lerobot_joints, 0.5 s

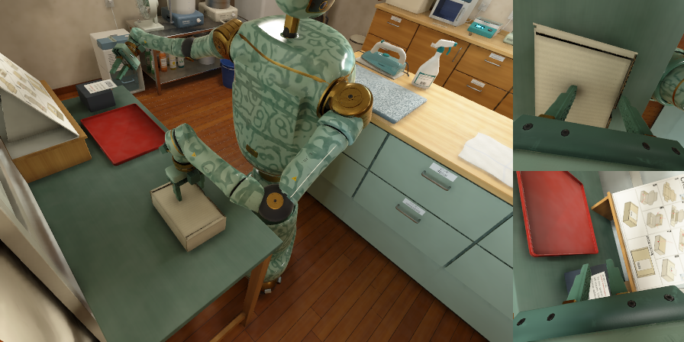R joints -10 58 51 44 150 -112 -132, 312 -691 139, 79 45 -42, 48 -3 88, 27. L joints 64 9 -73 96 108 -130 35, 402 -9 80, -6 0 -100, -100 2 6, 71. Torso joints 326. Base. Camera 712 505 785, -54 -45 -71, -73 68 12
{"right_j1.pos": -9.9, "right_j2.pos": 58.1, "right_j3.pos": 51.1, "right_j4.pos": 44.4, "right_j5.pos": 149.6, "right_j6.pos": -112.2, "right_j7.pos": -132.2, "right_grip.pos": 24, "left_j1.pos": 64.3, "left_j2.pos": 9.2, "left_j3.pos": -73.3, "left_j4.pos": 96.1, "left_j5.pos": 107.9, "left_j6.pos": -129.7, "left_j7.pos": 34.8, "left_grip.pos": 64, "t1.pos": 325.6, "forward.pos": 0.0, "left.pos": 0.0, "turn_left.pos": 0.0}

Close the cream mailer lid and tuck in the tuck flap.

{"right_j1.pos": -9.9, "right_j2.pos": 58.0, "right_j3.pos": 51.2, "right_j4.pos": 44.6, "right_j5.pos": 149.3, "right_j6.pos": -111.8, "right_j7.pos": -132.1, "right_grip.pos": 24, "left_j1.pos": 65.7, "left_j2.pos": 9.5, "left_j3.pos": -73.5, "left_j4.pos": 96.6, "left_j5.pos": 110.2, "left_j6.pos": -130.0, "left_j7.pos": 35.7, "left_grip.pos": 65, "t1.pos": 325.4, "forward.pos": 0.1, "left.pos": 0.0, "turn_left.pos": 0.0}
